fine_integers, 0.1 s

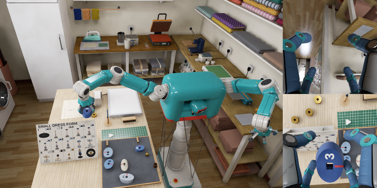R 122 -749 390, -36 3 -93, 71 65 -25, 74, tips 0 -41 123, 41 0 123, 0 46 123, -46 0 123. L 477 260 373, -23 59 -77, -48 -76 -44, 84, tips 0 48 123, 49 0 123, 0 -49 123, -49 0 123. Base. Camera 1166 -623 1257, -79 16 -60, 18 98 4
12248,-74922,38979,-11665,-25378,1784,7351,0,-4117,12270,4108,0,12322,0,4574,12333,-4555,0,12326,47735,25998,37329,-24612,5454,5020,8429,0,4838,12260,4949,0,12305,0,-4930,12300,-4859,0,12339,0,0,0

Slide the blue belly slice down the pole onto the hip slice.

11897,-74921,39043,-11691,-25409,1765,5861,0,-4132,12271,4071,0,12263,0,824,11132,-905,0,11175,47389,26003,37538,-24615,5442,4971,8452,0,4842,12258,4959,0,12305,0,-4962,12300,-4867,0,12320,-2270,0,0
